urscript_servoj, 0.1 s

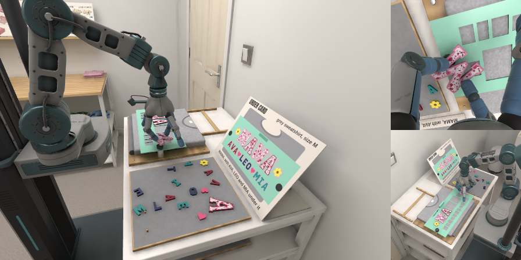R joints 91 -104 9 116 1 55 -18, 381 -90 105, 0 -1 -100, 85 52 0, 34, tips 0 -27 158, 112 0 148, 0 26 158, -111 0 148. Torso joints 576. Base. Camera 307 -775 507, 26 83 -49, 96 -28 2
servoj([1.5836, -1.8235, 0.1577, 2.0222, 0.0104, 0.9622, -0.3179])
rq_move(201)
set_thumb([0.000, -0.027, 0.158])
set_index([0.112, 0.000, 0.148])
set_middle([0.000, 0.026, 0.158])
set_ring([-0.111, 0.000, 0.148])
set_torso([0.576])
set_base([0.000, 0.000, 0.0000])

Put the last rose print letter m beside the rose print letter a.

servoj([1.4333, -1.8609, 0.1840, 1.9885, -0.0046, 0.9713, -0.5017])
rq_move(224)
set_thumb([0.000, -0.023, 0.156])
set_middle([0.000, 0.020, 0.155])
set_base([0.000, 0.000, 0.0001])
